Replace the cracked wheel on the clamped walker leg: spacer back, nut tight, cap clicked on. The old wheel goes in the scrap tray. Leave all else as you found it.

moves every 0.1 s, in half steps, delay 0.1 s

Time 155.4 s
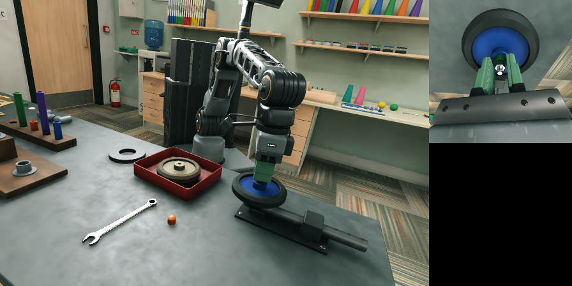C522 R537567365500600500508500600021e517506446

R500500500500390500500
R500500498500388500500
R500500500500392500500
R500500500500398502500
R500500500500424500500
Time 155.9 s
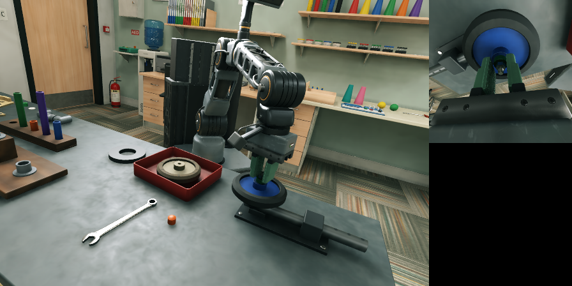C522 R537567365501600500419500559021e517506446

R500500500500464500500
hold
hold
R500500500500500500479
hold
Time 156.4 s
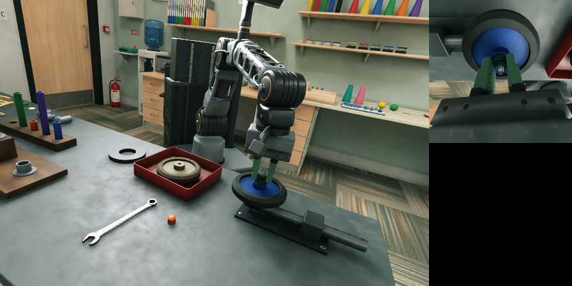C522 R537567365500600500404500528021e517506446

hold
hold
hold
hold
R500500500500522500500
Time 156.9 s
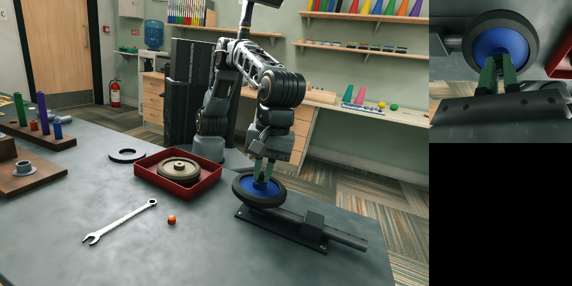C522 R537567365500600500404500528012e517506446

R500500500500558500500
R500500500500588500500
R500500500500604500500
R500500500500610500500
R500500500500610500500
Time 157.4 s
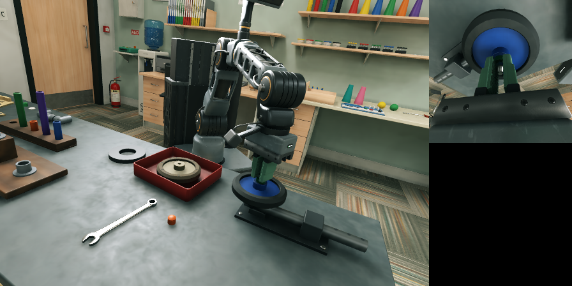C522 R537567365500600500443500582012e517506446

R500500500500610500500
R500500500500612500500
R500500500498612500500
R500500500498612500500
R500500500500594500500
